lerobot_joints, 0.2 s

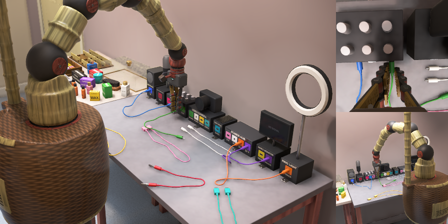R joints -13 44 34 62 0 40 17, 697 161 854, 0 0 -100, -5 -100 0, 11. Torso joints 328. Base. Camera -467 -1245 1697, 56 71 -43, 78 -62 0
{"j1.pos": -13.5, "j2.pos": 44.0, "j3.pos": 34.0, "j4.pos": 61.8, "j5.pos": 0.0, "j6.pos": 40.0, "j7.pos": 16.6, "grip.pos": 8, "t1.pos": 327.7, "forward.pos": 0.0, "left.pos": 0.0, "turn_left.pos": 0.0}

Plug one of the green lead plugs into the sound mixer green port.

{"j1.pos": -13.3, "j2.pos": 44.7, "j3.pos": 33.6, "j4.pos": 60.9, "j5.pos": -0.2, "j6.pos": 40.1, "j7.pos": 16.6, "grip.pos": 0, "t1.pos": 327.7, "forward.pos": 0.1, "left.pos": 0.0, "turn_left.pos": 0.0}
